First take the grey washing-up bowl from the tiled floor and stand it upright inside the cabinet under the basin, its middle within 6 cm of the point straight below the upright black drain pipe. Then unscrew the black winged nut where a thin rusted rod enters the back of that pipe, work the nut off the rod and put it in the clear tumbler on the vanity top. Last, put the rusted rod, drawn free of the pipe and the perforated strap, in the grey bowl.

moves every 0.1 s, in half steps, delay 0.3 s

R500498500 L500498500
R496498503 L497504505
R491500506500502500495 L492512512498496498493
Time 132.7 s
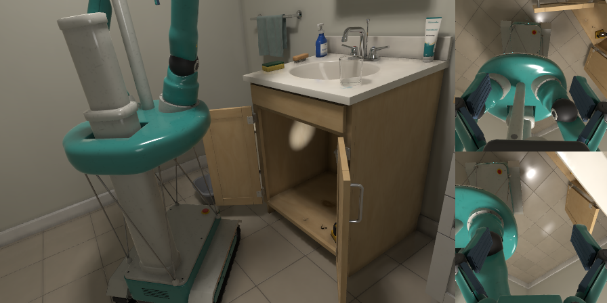C526 R503500570500600500596500473096e474470511 L435495620500600500596500474096e380471589

R480506514500506502500 L482530524495492497500
R470510526501510504494 L473550538493490495486
R458516538501512506500 L467572551493486493500
R448522548501516506493 L468590559493484495493
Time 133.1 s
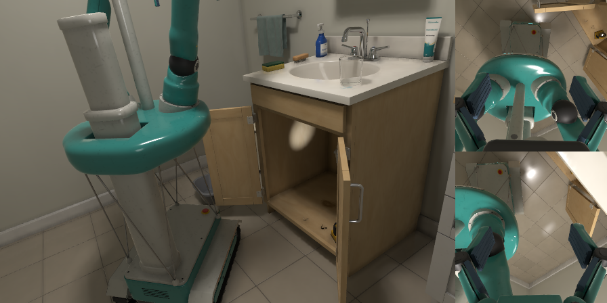C526 R501501573499600501596501471090e474470511 L432500623502600497597498477086e377471590

R439526554501518506500 L473600560493482497500
R433528557503520506494 L476606557496482499493
R428528558503520507500 L479608553498482500500
R425528557503522507500 L481610552500484502500
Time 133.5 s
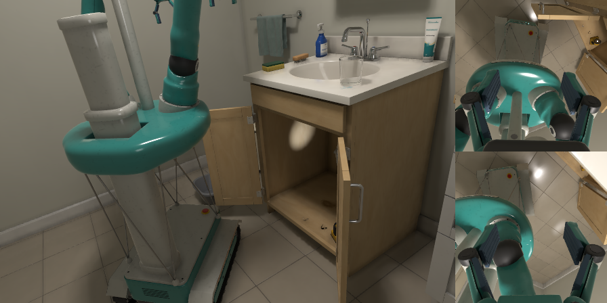C526 R491506582496600501592504461080e477470515 L426517634505600493599494488075e368471595

R425530557503522506500 L481610550500484502500
R423530557503522506500 L481610548502484500500
R423530557503524506500 L483610548502484500500
R423528555505524505500 L482612546502484500500
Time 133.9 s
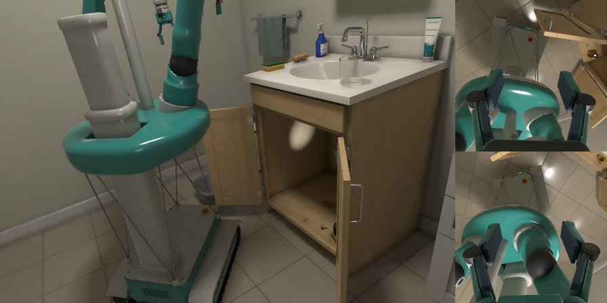C526 R475513594493600504584508447075e480469522 L422542646505600492600495500070e366475603

R423530553505524505500 L480614545504484499500
R420530552505524505500 L480614543504484499500
R420530552505524505500 L480612543506484497500
R422530551505524505500 L480614543505484495500
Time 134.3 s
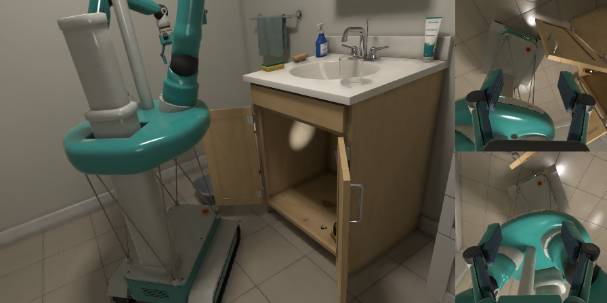C526 R459519606491599507574512433075e479468532 L418566656506600493599495512070e367481612

R420532550507524505500 L477614541505484495500
R420532550507524507500 L477614539507484495500
R419532548507524507500 L476614537509484494500
R419530548507524507500 L474614535509484492500
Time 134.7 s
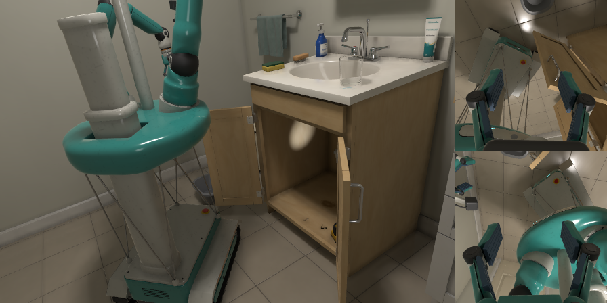C526 R441527617490599512560516422075e474466543 L413592665509599496597492524070e368492624

R421532547507524507500 L474614535508486490500
R423532545509524506500 L474614535508484490500
R432528539509522506500 L476606533508486490500
R445520531507516507500 L479592526508488490500
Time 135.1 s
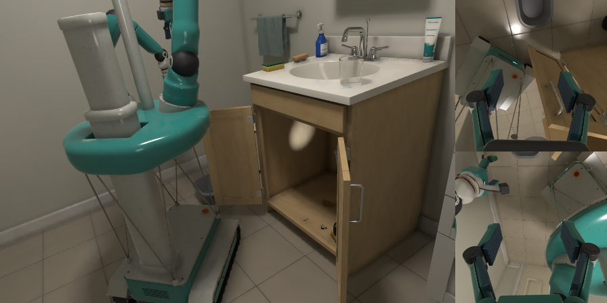C526 R424534627488598518545521413075e466467554 L408617672515599502593485534070e366507634

R461512522505510505500 L483566519509490492500
R478508514503508504500 L490540512505492495500
R489502506502504502500 L496518509
hold
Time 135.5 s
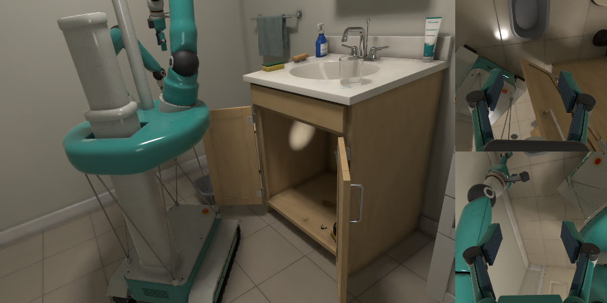C526 R412540634487596524532527409075e459468562 L403638678521597509587477542070e363522641

hold
R500498498
hold
hold
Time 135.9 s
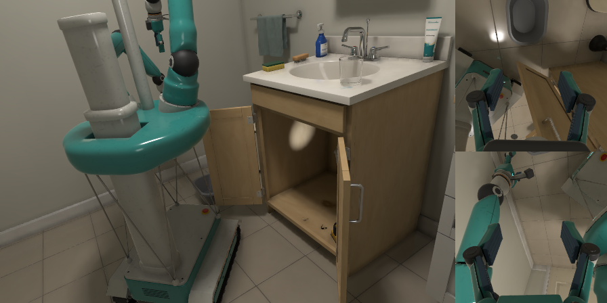C526 R411540635487596525531528409075e458468563 L403640679522597510587476543070e363524642

R500496498 L500494498
hold
hold
hold
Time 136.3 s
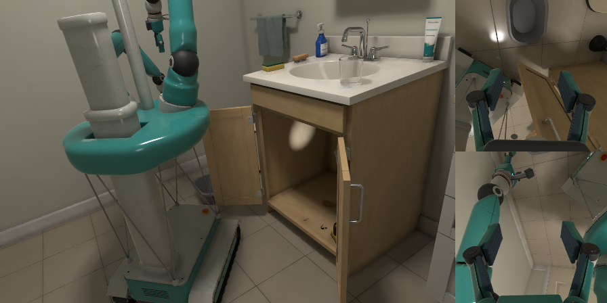C526 R411540635487596525531528409075e458468562 L403640679522597510587476543070e363524642

L500498500
R500502498 L500502500
R500508498e500510500 L500508500e500510500
R500514500e500520500 L500514500e500518500
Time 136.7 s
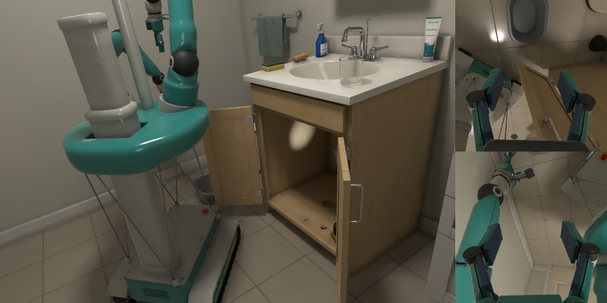C526 R411540635487596525531528409075e458468562 L403640679522597510587476543070e363524642

R500520500e500526500 L500520498e500522498
R500526498e500530500 L500526498e500528500
R500534498e500536500 L500532500e500536500
R500538500e500540500 L500538500e500542500
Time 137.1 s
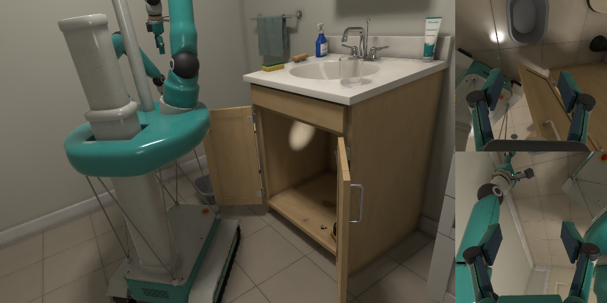C526 R411543635487596525531528409075e458471562 L403643679522597510587476543070e363528642

R500544500e500542502 L500544500e500546502
R500550498e498542502 L500550500e500552502
R500548498e500542502 L498548498e500548502
R500540498e500542500 L498540498e500542500
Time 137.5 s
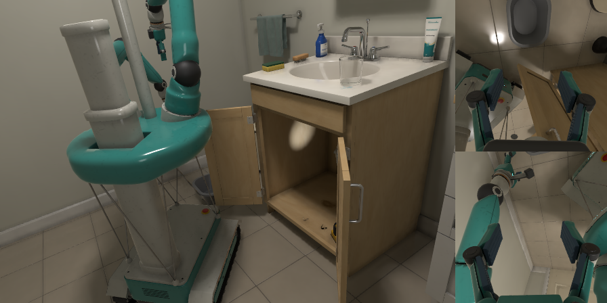C526 R411554635487596525531528409075e458480563 L403653679522597510587476543070e363536642

R500538498e500542500 L500538500502500500500e500542500
R500538498e500542500 L500538500e500542500
R500540500e500542500 L500540498e500542500
R500536500e500542500 L500536500e500540500
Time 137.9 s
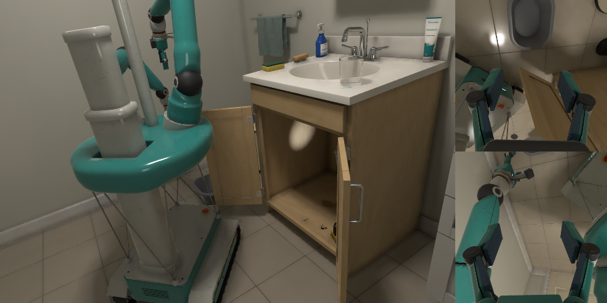C526 R411563635487596525531528409075e458489563 L403663679522597511587476543070e363546642

R500538498e500542500 L500538500e500542500
R500540498e500542500 L500540500e502544500
R500540498e500542500 L500540498e500542500
R500536500e500542500 L500536500e500540500
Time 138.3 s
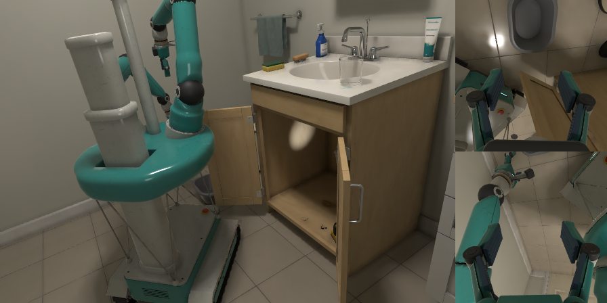C526 R411571635487596525531528409075e458498563 L403671679522597511587476543070e363555642

R500538498e500542500 L500538500e500542500
R500540498e500542500 L500540500e500542500
R500540500e500542500 L500538498e500542500
R500540500e500542502 L500540500e500544500
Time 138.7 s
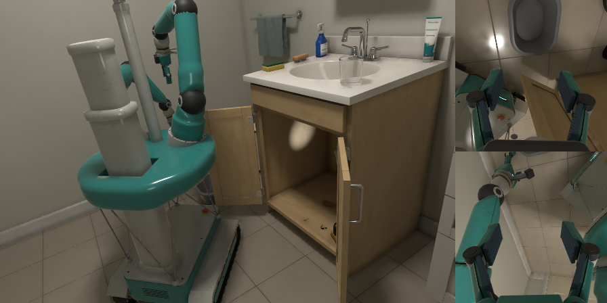C526 R411580635487596525531528409075e458507563 L403680679522597511587476543070e363564642

R500540498e500542500 L500540500e500544500
R500538498e500542500 L500540498e500542500
R500536498e500542500 L500536498e500540500
R500536500e500542500 L500536500e500540500
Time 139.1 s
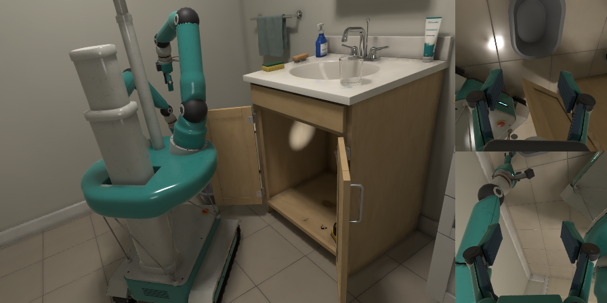C526 R411589635487596525531528409075e458516563 L403689679522597511587476543070e363573642

R500542500e500542502 L500540500e500544500
R500542498e500542502 L500540500e500544500
R500538498e500542500 L500538500e500542500
R500538498e500542500 L500538500e500542500
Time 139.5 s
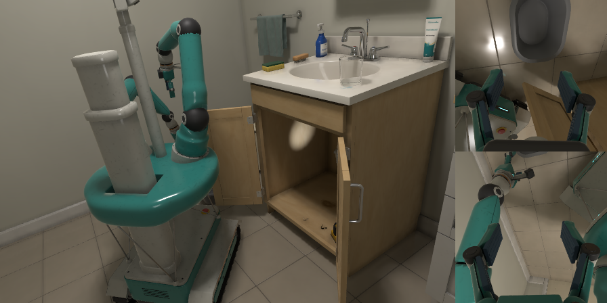C526 R411600635487596525531528409075e458525563 L403699679522597511587476543070e363582642

R500538500e500542500 L500538498e500542500
R500540500e500542500 L500540498e500544500
R500540500e500542500 L500540500e500544500
R500540498e500542500 L500540500e500544500
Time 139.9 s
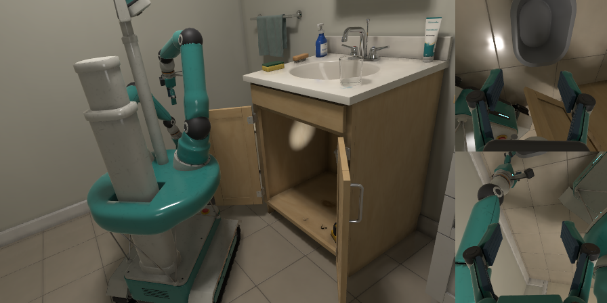C526 R411607635487596525531528409075e458534563 L403707679522597511587476543070e363591642

R500540498e500542500 L500540500e500544500
R500538498e500542500 L500538500e500542500
R500538500e500542500 L500538500e500542500
R500540500e500542500 L500540500e500542500
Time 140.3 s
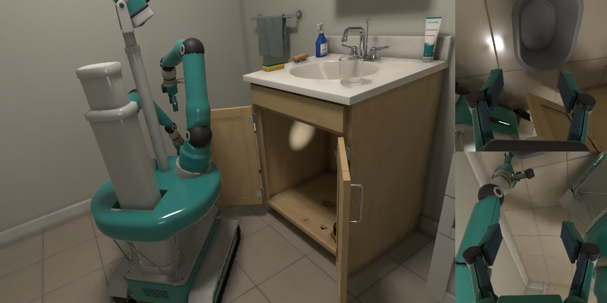C526 R411616635487596525531528409075e458543563 L403716679522597511587476543070e363600642

R500540500e500542500 L500540498e500542500
R500540498e500542500 L500538500e500542500
R500540498e500542500 L500538500e500542500
R500538498e500542500 L500538500e500542500
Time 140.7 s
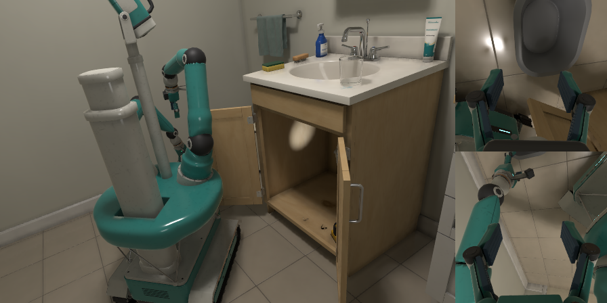C526 R411625635487596525531528409075e458552563 L403725679522597511587476543070e363609642

R500536500e500542500 L500538498e500542500
R500532500e500542500 L500534500e500538498
R500528500e500540498 L500528500e500532498
R498520498e500530498 L500520500e500524498
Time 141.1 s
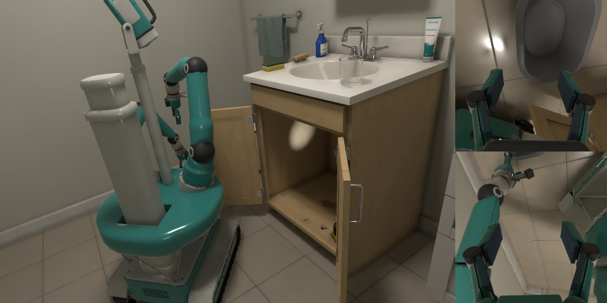C526 R411635635487596525531528409075e458561563 L403735679522597511587476543070e363618642

R498514498e500518500 L500512500e500516500
Re500510500 L500506500
hold
R500500500
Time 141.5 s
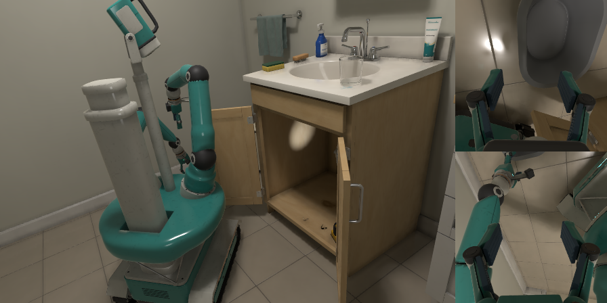C526 R411639635487596525531528409075e458567562 L403739679522597511587476543070e363623642

hold
hold
hold
R500500498 L500500500
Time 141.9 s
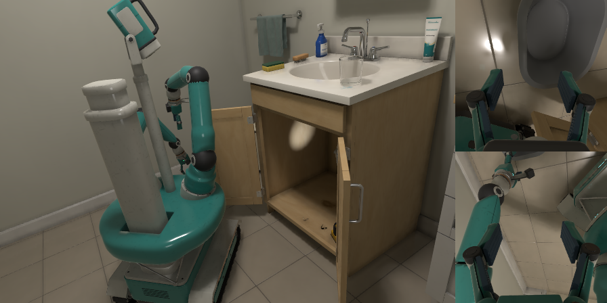C526 R411640635487596525531528409075e458568562 L403740679522597511587476543070e363624642

R500510500e500512500 L500510500e500514500
R500526500e500528500 L500526500e500530500
R500542500e500540502 L500542498e500544502
R500550498e500542502 L500552500e501552504
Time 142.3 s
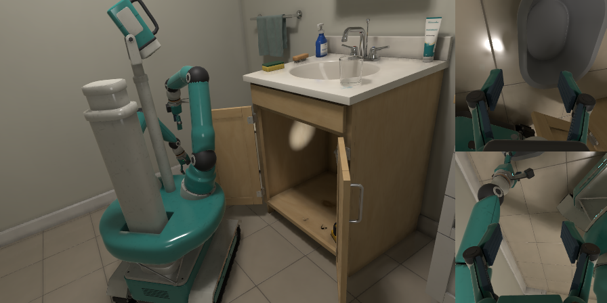C526 R411642635487596525531528409075e458569562 L403742679522597511587476543070e363625642

R500546498e500542502 L500546500e500550502
R500542500e500542500 L500540500e500544500
R500538500e500542500 L500536500e500540500
R500540500e500542500 L500540500e500542500
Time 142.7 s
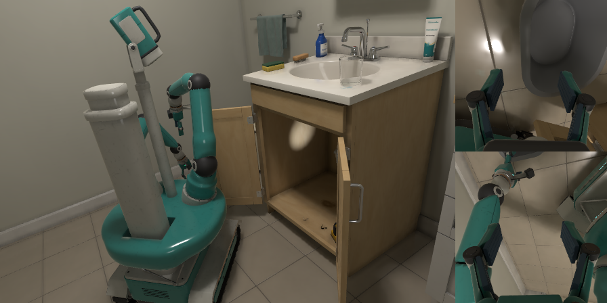C526 R411651635487596525531528409075e458578563 L403751679522597511587476543070e363635642

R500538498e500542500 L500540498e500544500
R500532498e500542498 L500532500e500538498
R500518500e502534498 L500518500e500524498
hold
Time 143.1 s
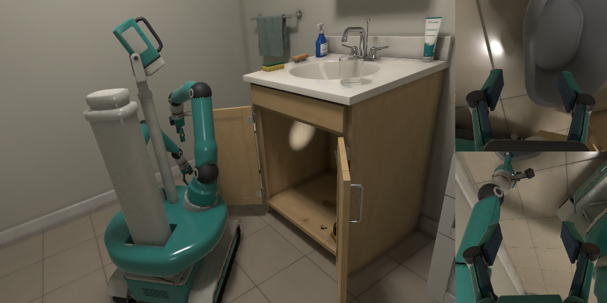C526 R411660635487596525531528409075e458587563 L403760679522597511587476543070e363644642

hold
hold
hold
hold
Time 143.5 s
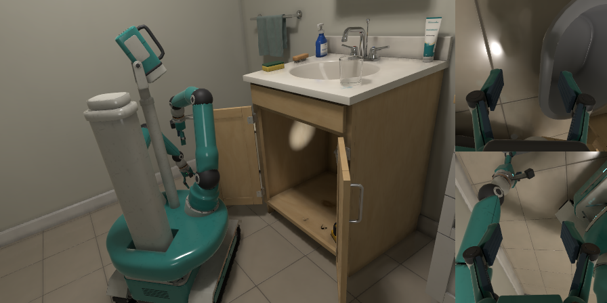C526 R411662635487596525531528409075e458591562 L403762679522597511587476543070e363647642

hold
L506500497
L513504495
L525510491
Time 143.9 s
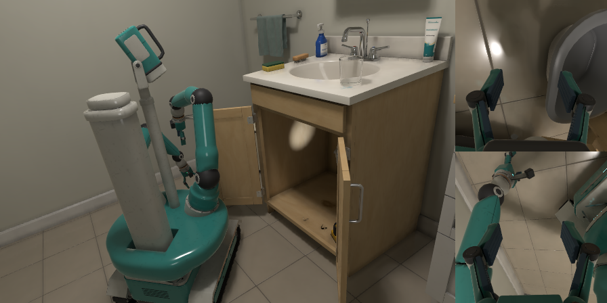C526 R411663635487596525531528409075e458591562 L403763679522597511587476543070e363647642

L536514487
L549520481500498500500
L555524479
L552530482
